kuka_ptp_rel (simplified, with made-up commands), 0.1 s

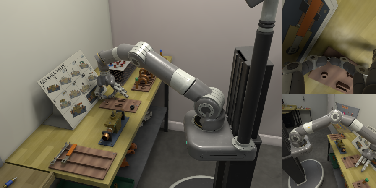R joints 24 58 -27 63 4 76 92, 612 -438 5, 0 0 -100, -96 -26 0, 5, tips 0 -17 158, 30 121 160, 0 12 160, -30 122 159. Torso joints 666. Base. Camera 306 1044 932, 5 -85 -52, -100 -3 -4

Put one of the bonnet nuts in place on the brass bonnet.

PTP_REL {A1 -0.08, A2 -0.36, A3 -0.08, A4 0.19, A5 -0.14, A6 0.20, A7 -0.09}
GRIP(0.0)
SET_index({index_x 0.0, index_y -2.8, index_z 2.0})
SET_ring({ring_x 0.0, ring_y -1.5, ring_z 0.9})
